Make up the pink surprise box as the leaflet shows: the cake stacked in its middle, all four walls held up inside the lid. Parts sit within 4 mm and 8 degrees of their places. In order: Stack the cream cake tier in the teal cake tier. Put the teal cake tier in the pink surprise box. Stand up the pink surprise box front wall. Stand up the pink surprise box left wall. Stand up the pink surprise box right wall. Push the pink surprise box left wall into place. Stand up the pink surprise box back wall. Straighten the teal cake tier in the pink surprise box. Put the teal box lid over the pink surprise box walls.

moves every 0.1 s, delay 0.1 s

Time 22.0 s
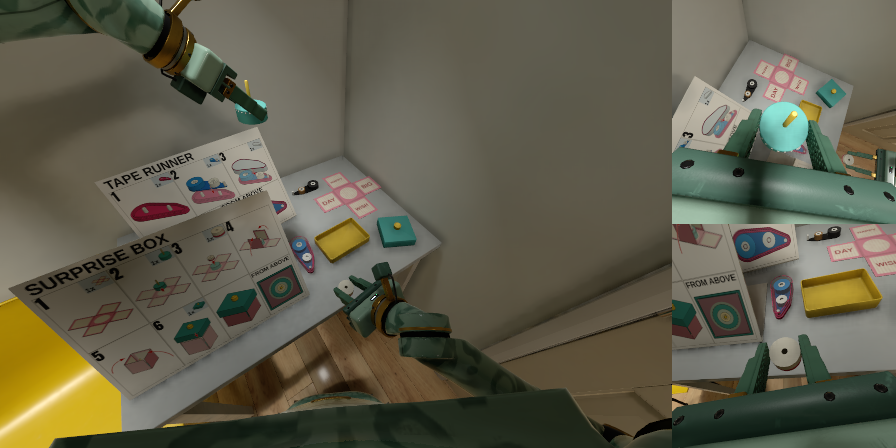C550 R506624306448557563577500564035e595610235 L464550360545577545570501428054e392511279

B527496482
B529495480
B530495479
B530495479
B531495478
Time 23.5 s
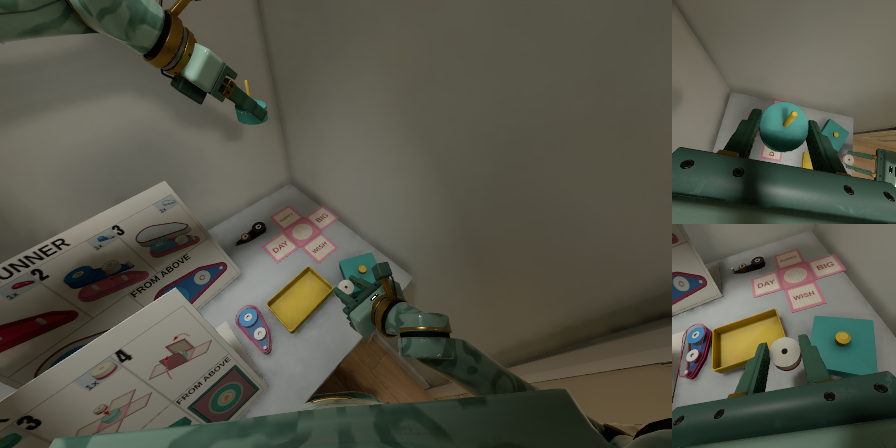C551 R506624306448558563577500564035e595610235 L464550360545577545570501428054e392511278

B513498491
B510498493
B507499496
hold
hold
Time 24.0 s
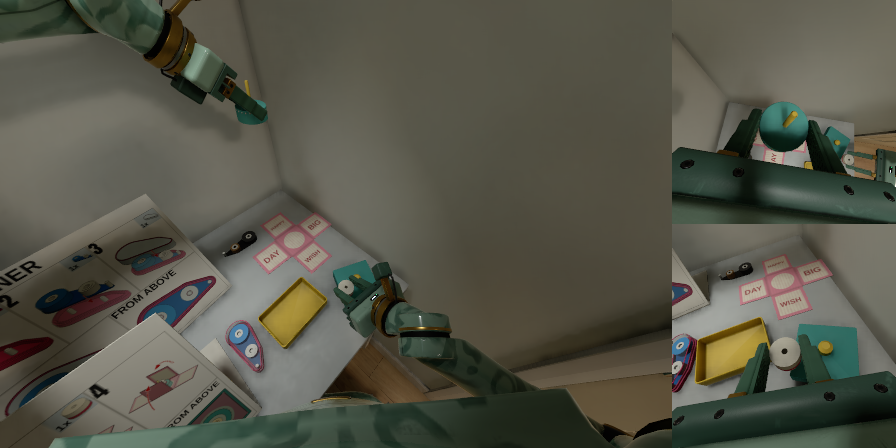C551 R506624306448557563577500564035e595610235 L464550360545577545570501428054e392511278

hold
hold
hold
hold
hold
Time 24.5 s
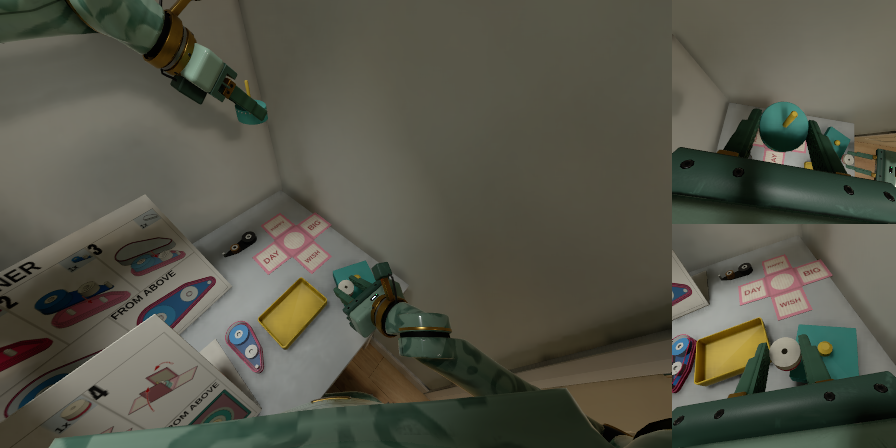C551 R506624306448557563577500564035e595610235 L464550360545577545570501428054e392511278

hold
B501506495
B503514488
B504517485
B502511491
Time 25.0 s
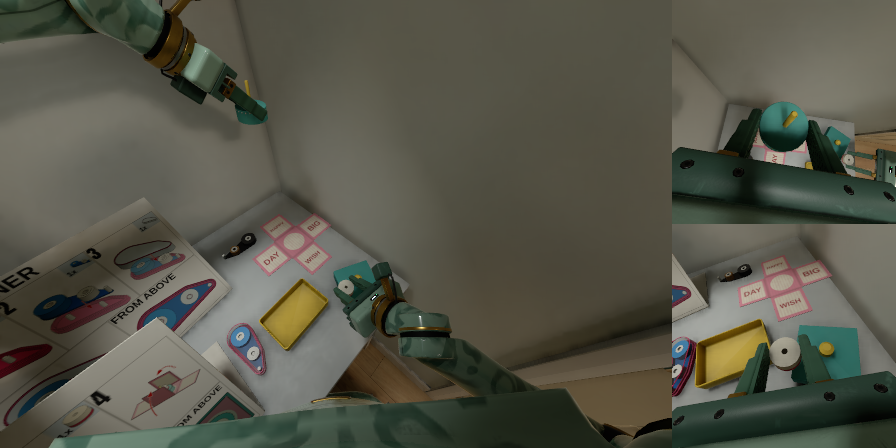C551 R506624306448557563577500564035e595610235 L464550360545577545570501428054e392511278

hold
hold
hold
hold
hold
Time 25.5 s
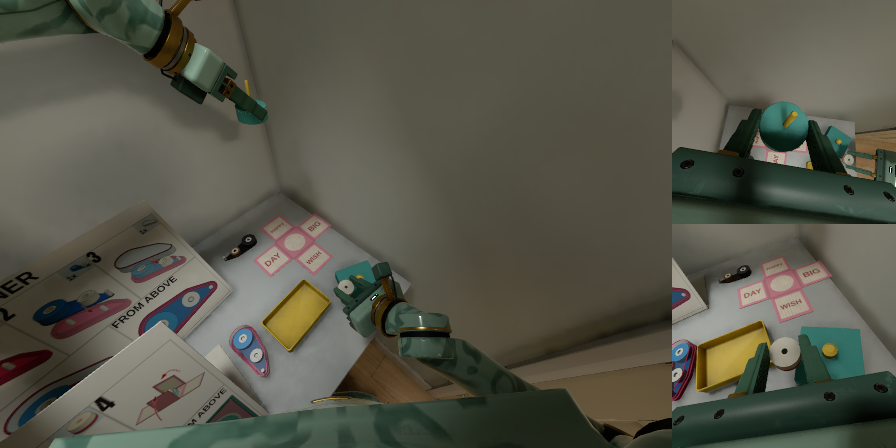C551 R506624306448557563577500564035e595610235 L464550360545577545570501428054e392511279

hold
hold
L501522498
L501545496501501499500
L501557495501502498500
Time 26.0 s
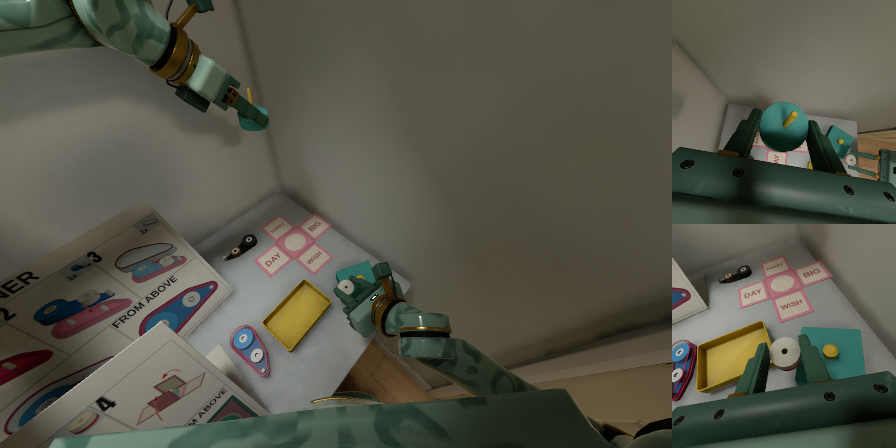C550 R506624306448557563577500564035e595610235 L464556359545577545570501428054e392512279

L501555494
L502555494501502499500
L502554495
L502556495501502499500e500523505
L502555495
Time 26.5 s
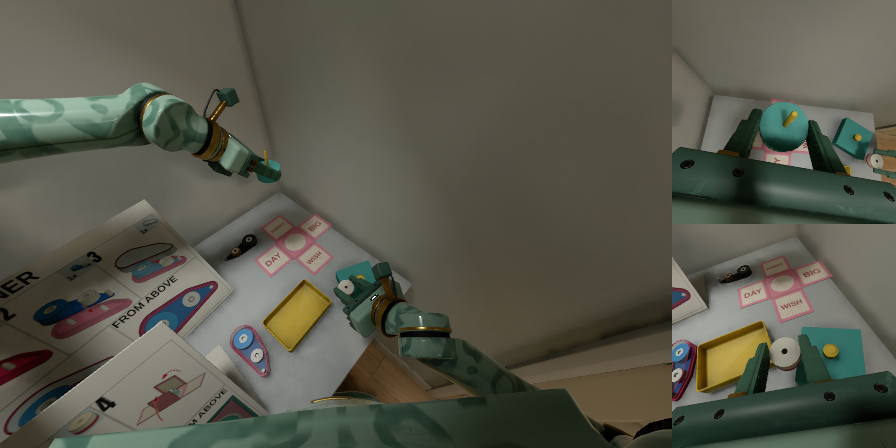C551 R506624306448557563577500564035e595610235 L465586356549575545567500426054e388526281

L502555494501501499500
L501555494501501499500
L501554495501502498500
L501555495
L502555496502501499500e509532505
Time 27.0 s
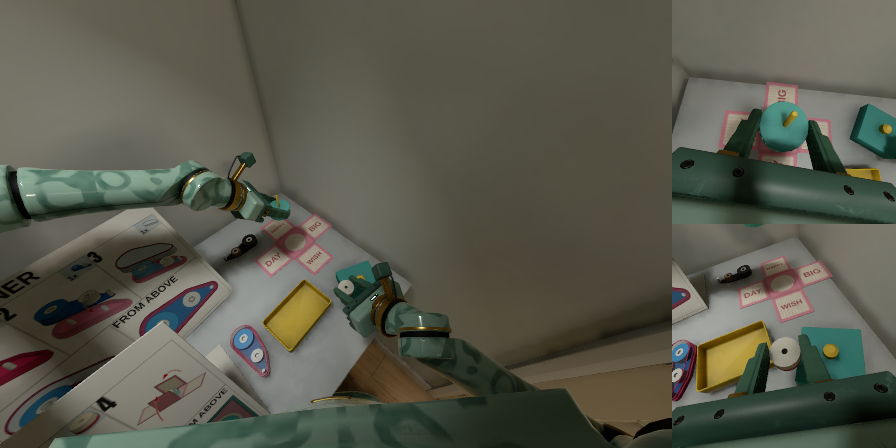C551 R506625306448558563577500564035e595610235 L466615354552573544565500424054e390541283

L504553498502501499500
L509548504
L512540509
L509523508
L502508504
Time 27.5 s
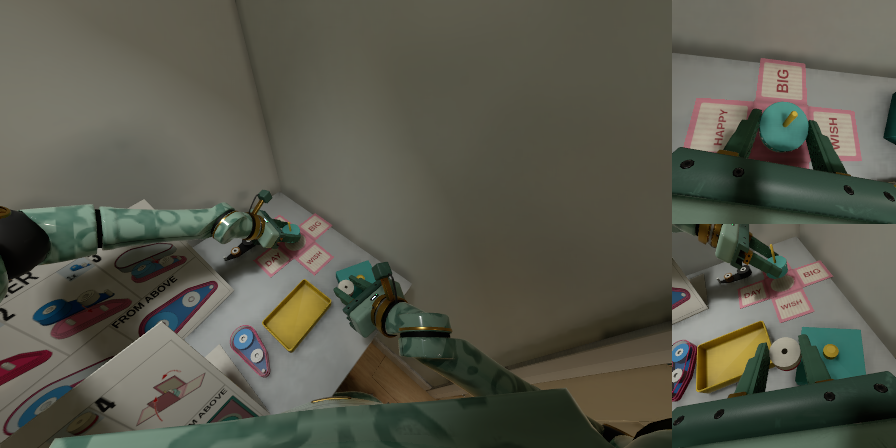C551 R506624306448558563577500564035e595610235 L470640354554572544564500423054e398557287

hold
L499499500
hold
hold
L502507500
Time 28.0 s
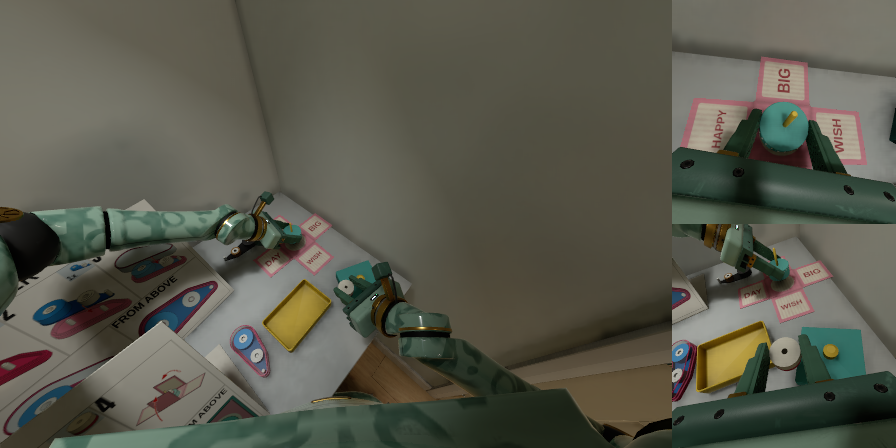C551 R506624306448557563577500564035e595610235 L470640355553572545564500423054e399558288

L504515499
L505517499500501500500
L502513500
L501507499
L500502499
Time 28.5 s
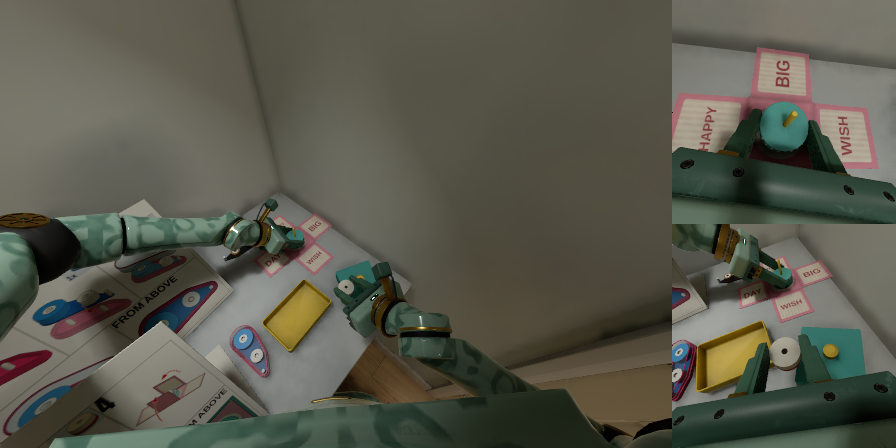C551 R506624306448557563577500564035e595610235 L472647355554572544564500423054e402562288

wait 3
L499499500
hold
L499499499
L499499499
L499500499
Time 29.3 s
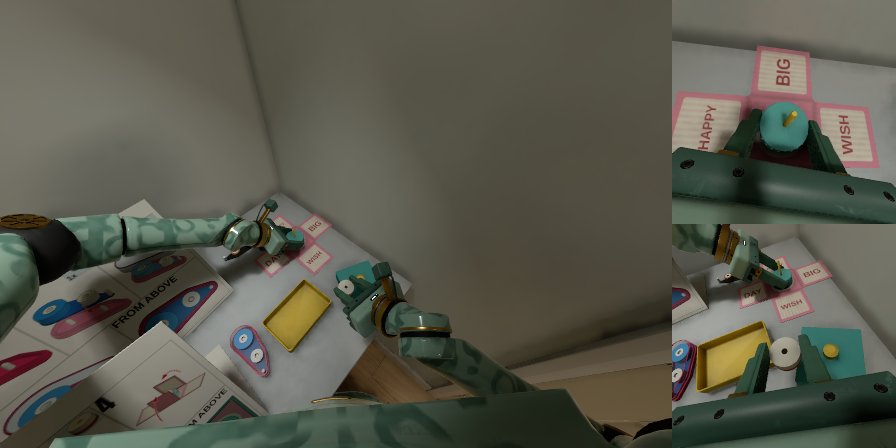C551 R506624306448557563577500564035e595610235 L472647355554572544564500423054e402562288

hold
hold
L500500500500500500530
hold
hold
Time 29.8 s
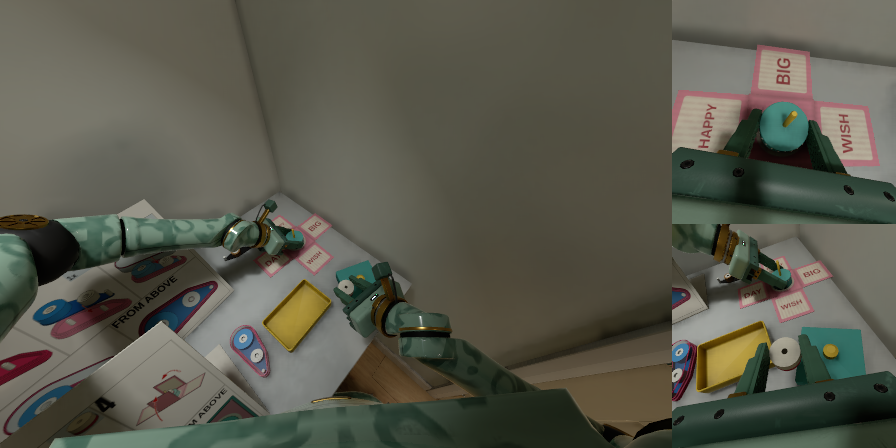C551 R506624306448557563577500564035e595610235 L471647354554572544564500423068e402562288

hold
R498500502 L499497499
R488500515 L492481493
R477500530 L485463487
R471500538 L482453484e467470484
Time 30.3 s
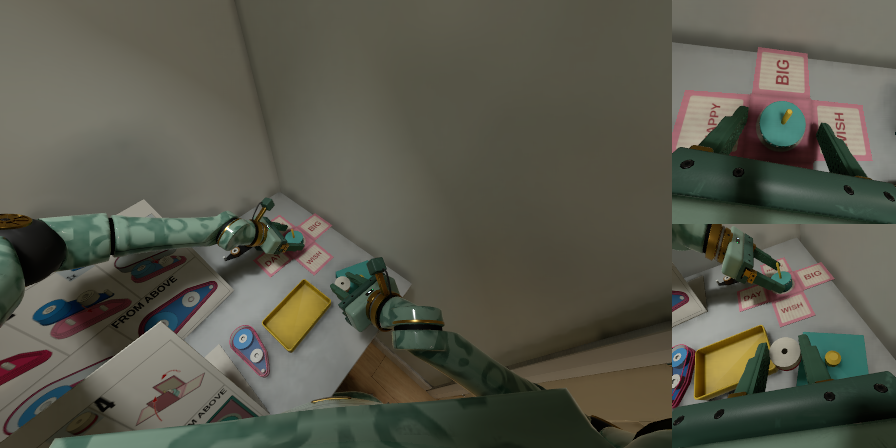C551 R503624311448557563577500564035e592611237 L469642353553572545564500423084e399561287

R470500539 L483452484499499500513
R472500539e467502533 L484457484497495502500
R472500539e467499532 L484463483494491504500
R471500538e468496532 L482467482492487506500
R471500538e470493532 L481470480491486507500
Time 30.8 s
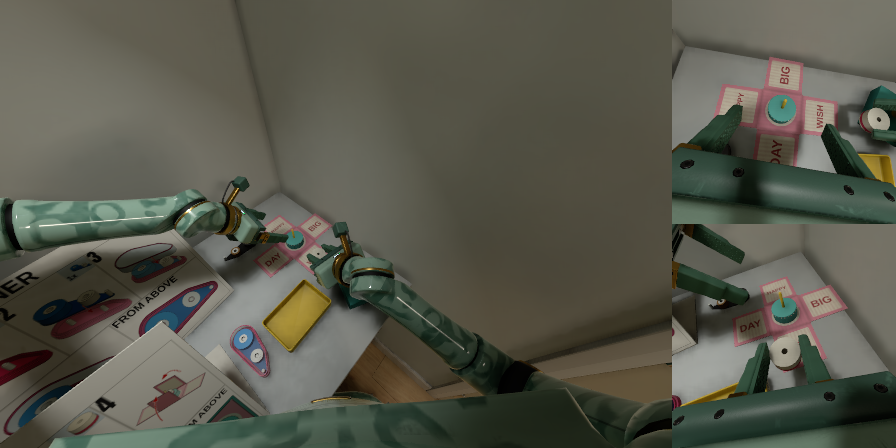C551 R488625331448558563577500564035e575613255 L460620345546576545571499429097e385547278

R471501537e470491531 L481471480492485507500
R472502536e471489529 L481472480492485506500
R474503534e473487526 L481472480491485506500
R477504529e476487522 L482473480491486506500
R486503517e485492513 L489483487494491505500
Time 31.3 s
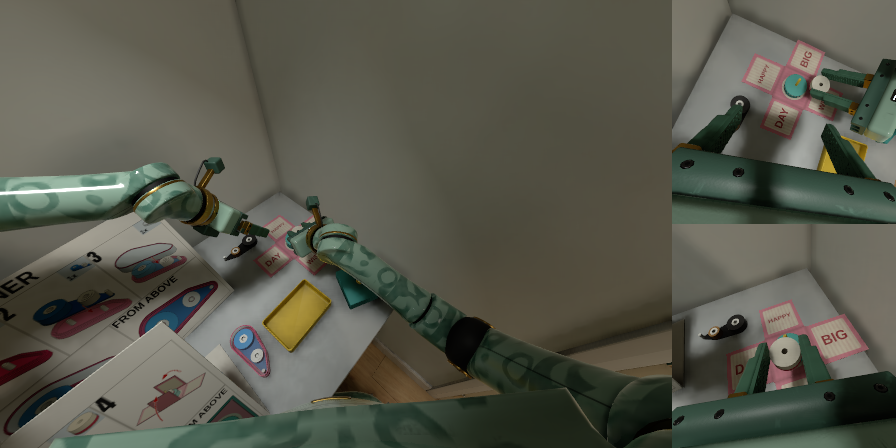C551 R473627350448558563577500564035e559608271 L450605335525587543587499450097e379536272

Re495497504 L496494494
R500500501
hold
hold
hold
hold
